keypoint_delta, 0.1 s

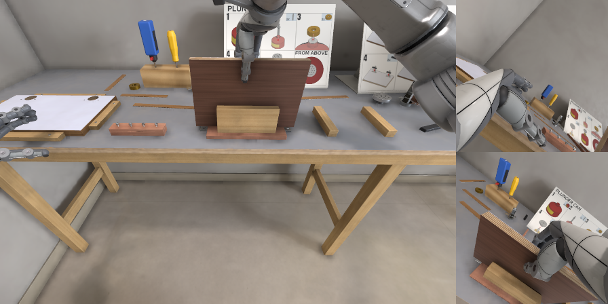R 38 170 494, -5 100 6, -7 -7 100, 14, tips 15 31 133, 25 61 134, 7 60 134, -11 59 131. L -441 257 371, 79 2 61, 55 40 -73, 104, tips 9 10 133, 25 -112 135, 7 -113 135, -11 -113 131. Base. Camera 332, 0 65 76, 100 0 0

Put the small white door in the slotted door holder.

R500502500499500513501502486t492527490i498488495m499493497r500495498 L500500500500500499500499499 B500500500
